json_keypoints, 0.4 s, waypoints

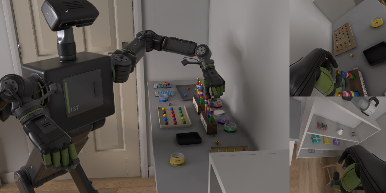R 389 -284 239, 0 1 -100, 99 16 1, 13, tips 17 27 106, 18 67 107, 7 44 74, -10 40 66, -21 39 60. L 286 537 153, 3 2 -100, -87 49 -1, 9, tips 17 -30 106, 18 -64 108, 7 -43 74, -10 -40 66, -22 -39 59. Base. Camera 1013 -620 660, -66 67 -34, 72 69 -4
{"right": {"points": [388.5, -285.2, 359.3, 372.7, -287.0, 239.2, 405.3, -281.8, 239.4], "thumb": [17.2, 27.2, 106.5], "index": [17.5, 66.6, 107.5], "middle": [6.6, 43.7, 74.1], "ring": [-9.6, 40.0, 65.9], "little": [-21.4, 38.5, 59.9]}, "left": {"points": [283.0, 534.5, 273.1, 273.7, 544.3, 153.0, 298.9, 530.3, 153.4], "thumb": [17.2, -30.1, 106.2], "index": [17.7, -64.4, 107.7], "middle": [6.6, -43.3, 73.6], "ring": [-9.6, -40.4, 66.1], "little": [-21.7, -39.4, 59.2]}, "base": [0.0, 0.0, 0.000]}

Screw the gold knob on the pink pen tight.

{"right": {"points": [388.3, -285.4, 359.3, 372.6, -287.1, 239.2, 405.3, -281.8, 239.5], "thumb": [17.1, 26.6, 106.4], "index": [17.5, 66.6, 107.4], "middle": [6.6, 43.8, 73.6], "ring": [-9.6, 40.6, 65.4], "little": [-21.3, 38.6, 59.9]}, "left": {"points": [283.6, 534.2, 314.7, 274.0, 544.0, 194.6, 299.4, 529.8, 195.0], "thumb": [17.1, -30.2, 106.2], "index": [17.3, -63.6, 107.5], "middle": [6.6, -43.3, 73.7], "ring": [-9.6, -40.6, 65.8], "little": [-21.4, -39.3, 58.4]}, "base": [-0.1, 0.1, 0.000]}
